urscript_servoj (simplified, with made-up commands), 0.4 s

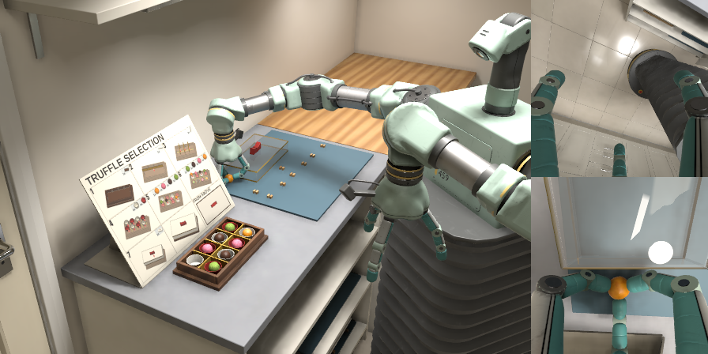R joints 63 71 -70 67 -133 105 41, 426 -629 869, -9 -7 -99, -19 98 -6, 22, tips 0 -20 132, 16 9 132, -16 9 132. L joints 114 43 -85 113 -111 128 -63, 409 192 1158, 0 0 -100, 0 -100 0, 142, tips 0 82 147, 71 -41 147, -71 -41 147. Torso joints 379. Base. Camera 946 860 1786, -34 -79 -50, -92 40 0
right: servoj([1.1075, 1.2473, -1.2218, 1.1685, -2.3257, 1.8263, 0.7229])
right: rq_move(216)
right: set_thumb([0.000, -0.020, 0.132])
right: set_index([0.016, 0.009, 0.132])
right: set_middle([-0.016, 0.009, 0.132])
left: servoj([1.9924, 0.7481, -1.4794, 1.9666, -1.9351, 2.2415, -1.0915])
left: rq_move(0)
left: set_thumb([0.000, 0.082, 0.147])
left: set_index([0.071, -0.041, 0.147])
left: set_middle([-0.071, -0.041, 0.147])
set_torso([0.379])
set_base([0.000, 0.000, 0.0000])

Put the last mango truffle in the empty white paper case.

right: servoj([1.2030, 1.2731, -1.2413, 1.2052, -2.3754, 1.9409, 0.6744])
right: rq_move(243)
right: set_thumb([0.000, -0.018, 0.131])
right: set_index([0.012, 0.007, 0.130])
right: set_middle([-0.011, 0.007, 0.129])
set_base([0.000, 0.000, -0.0001])
